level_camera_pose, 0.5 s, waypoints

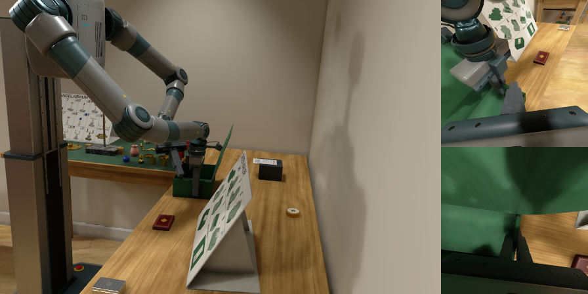R -68 583 1434, 0 100 0, -7 0 -100, 9. L -134 509 1444, 39 63 -67, -86 0 -51, 0. Base. Camera 610, 1 26 97, 100 -6 0
R483646609500600500493500400009 L467627611539563433414500449000 B500500500

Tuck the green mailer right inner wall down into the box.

R483646609500600500493500400008 L467634611539563433414500449000
